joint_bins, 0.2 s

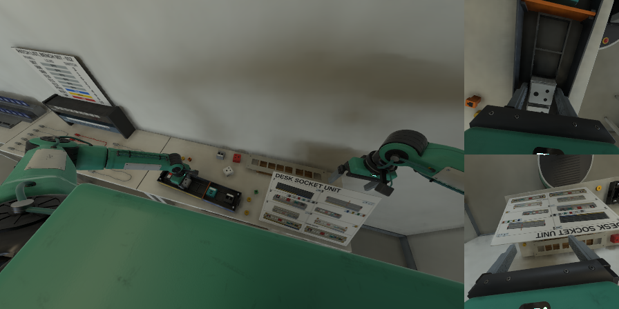R joints 86 70 -100 125 -99 80 -125, 449 -332 343, -1 0 -100, 0 100 0, 110. L joints 49 58 -100 97 57 -51 135, 426 371 33, 0 0 -100, -99 13 0, 58. Torso joints 876. Base. Head 14 55. Camera 125 18 856, 55 14 -82, 24 -97 0

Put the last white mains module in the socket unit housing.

128 128 128 128 128 128 128 255 130 132 130 135 129 124 128 134 128 128 128 128 128 128
